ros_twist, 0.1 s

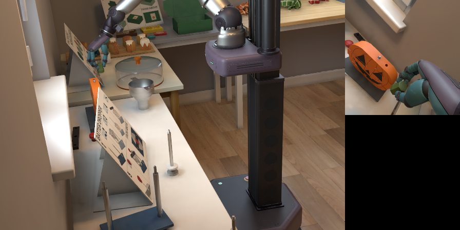R 609 -185 985, 0 0 -100, 96 29 0, 18, tips 14 30 124, 25 62 126, 6 63 125, -10 43 56, -22 42 51. Base. Camera 580 1911 1668, -12 -90 -42, -98 17 -8

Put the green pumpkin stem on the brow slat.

twist: {linear: {x: 0.109, y: 0.162, z: 0.026}, angular: {x: 0.01, y: 0.01, z: 0.47}}
gripper: {position: 0.003}
thumb: {thumb_x: 0.000, thumb_y: 0.000, thumb_z: 0.000}
index: {index_x: 0.000, index_y: 0.000, index_z: 0.000}
middle: {middle_x: 0.000, middle_y: 0.000, middle_z: 0.000}
ring: {ring_x: 0.000, ring_y: 0.000, ring_z: 0.000}
little: {little_x: 0.000, little_y: 0.000, little_z: 0.000}
cmd_vel: {linear: {x: 0.000, y: 0.000}, angular: {z: 0.00}}
